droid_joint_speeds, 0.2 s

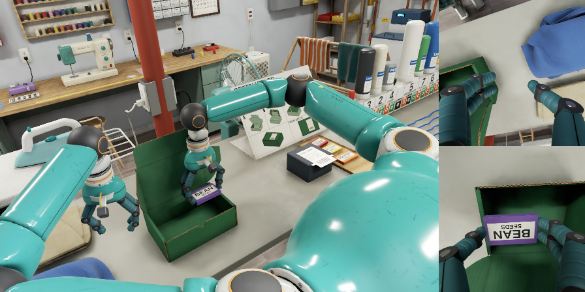R joints 121 45 -82 90 103 -86 -9, 515 -30 120, -1 2 -100, 17 99 1, 77, tips 0 -48 145, 12 46 147, -12 46 147. L joints 104 74 -59 104 96 -97 -65, 523 233 173, 10 -3 -99, 50 87 3, 50, tips 0 34 146, 12 -33 146, -12 -32 146. Torso joints 396. Base. Camera -72 392 674, 66 -56 -49, -68 -73 -9

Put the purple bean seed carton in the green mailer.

[-0.07, -0.53, -0.03, -0.52, -0.13, 0.07, -0.01, 0.51, 0.000, 0.000, 0.000, 0.000, 0.000, 0.000, 0.000, 0.000, 0.000, 0.00, 0.00, 0.00, 0.01, 0.00, 0.00, 0.01, 0.60, 0.000, 0.000, 0.000, 0.000, 0.000, 0.000, 0.000, 0.000, 0.000, 0.000, 0.000, 0.000, 0.00]
